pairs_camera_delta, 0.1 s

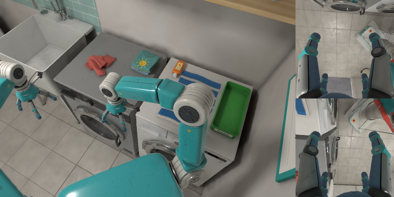R -124 74 842, -1 56 83, -93 30 -21, 126, tips 0 -73 123, 72 0 123, 0 72 123, -72 0 123. L -494 23 865, -1 56 83, 93 -30 21, 126, tips 0 73 123, 73 0 123, 0 -73 123, -73 0 123. Base. Camera 1871, 1 -55 -83

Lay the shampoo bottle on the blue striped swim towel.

R: position x=+3 y=+3 z=-3 rotation rx=+0.2 ry=-0.1 rz=+0.1 | L: position x=+3 y=+1 z=-4 rotation rx=+0.2 ry=-0.1 rz=+0.1 | base forward=+10 left=+1 turn_left=-0.3
